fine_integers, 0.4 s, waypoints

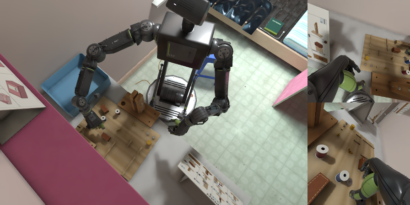R 576 -376 54, 7 -5 -100, 49 87 -1, 41, tips 15 4 124, 16 76 108, 6 43 74, -10 40 66, -21 39 60. L 478 61 186, -26 -64 -72, -89 -13 43, 15, tips 15 -25 124, 15 -68 125, 7 -43 74, -10 -40 66, -21 -39 59. Base. Camera 772 49 1261, -34 -10 -93, -31 95 1
57613,-37571,5403,7800,29632,-433,4094,1503,391,12437,1605,7635,10773,600,4335,7398,-973,3998,6588,-2139,3895,5959,47813,6088,18575,19222,-14234,2445,1495,1506,-2545,12439,1488,-6765,12531,671,-4314,7379,-1028,-4021,6608,-2121,-3933,5929,0,0,0

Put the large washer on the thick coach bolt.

57058,-38183,3252,9045,30040,-54,2502,1569,1901,10653,1705,7235,10773,600,4336,7408,-980,3978,6581,-2096,3904,5900,47888,6140,18554,19219,-14220,2431,1448,1518,-2535,12422,1495,-6733,12541,665,-4313,7360,-1032,-4020,6617,-2163,-3941,5847,-24,4,1
